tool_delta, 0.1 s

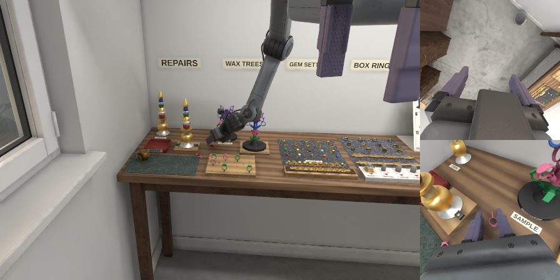R 5 604 1408, -49 64 59, 77 0 64, 30. L 148 66 314, 0 100 0, -25 0 97, 94. Base. Camera 628, 0 39 92, 100 1 0

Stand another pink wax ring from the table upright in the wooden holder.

R498501502500500500500 L500500500 B500500500
